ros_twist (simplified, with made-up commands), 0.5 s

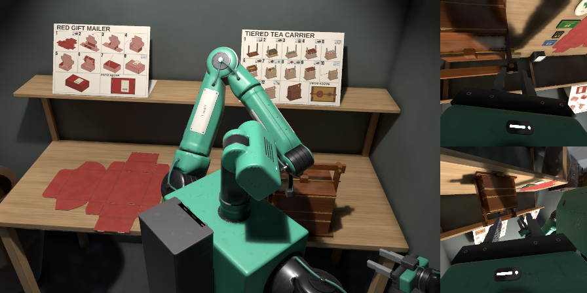R 425 -230 987, 0 96 -28, -100 -1 -2, 55. L 405 171 1096, 35 65 -68, -72 65 25, 32. Base. Camera -415 -506 1868, 54 64 -55, 77 -64 1

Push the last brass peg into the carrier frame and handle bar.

right_twist: {linear: {x: 0.000, y: 0.000, z: 0.000}, angular: {x: 0.00, y: 0.00, z: 0.00}}
right_gripper: {position: 0.055}
left_twist: {linear: {x: -0.053, y: -0.100, z: 0.018}, angular: {x: 0.00, y: 0.00, z: 0.00}}
left_gripper: {position: 0.032}
cmd_vel: {linear: {x: 0.000, y: 0.000}, angular: {z: 0.000}}
